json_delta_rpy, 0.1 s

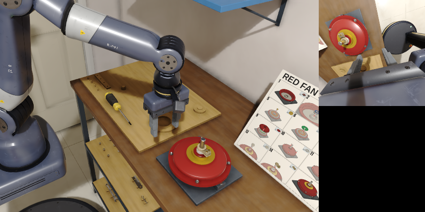R 402 -290 194, 1 1 -100, -100 1 -1, 60. Base. Camera 52 -738 715, 46 63 -62, 82 -57 3

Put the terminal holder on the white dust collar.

{"done": true}
